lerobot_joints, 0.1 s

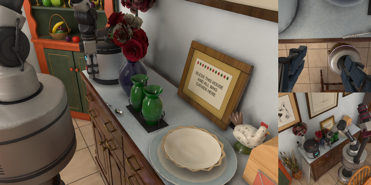R joints 14 30 126 0 24 46, 396 -88 158, 0 0 -100, -86 -50 0, 76. Torso joints 213. Camera -474 -583 638, 81 25 -53, 29 -96 -1
{"j1.pos": 13.5, "j2.pos": 29.5, "j3.pos": 125.9, "j4.pos": 0.1, "j5.pos": 24.5, "j6.pos": 46.2, "grip.pos": 64, "t1.pos": 212.9}

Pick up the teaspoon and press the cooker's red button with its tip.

{"j1.pos": 15.8, "j2.pos": 31.0, "j3.pos": 126.6, "j4.pos": 0.1, "j5.pos": 22.2, "j6.pos": 52.9, "grip.pos": 59, "t1.pos": 212.9}
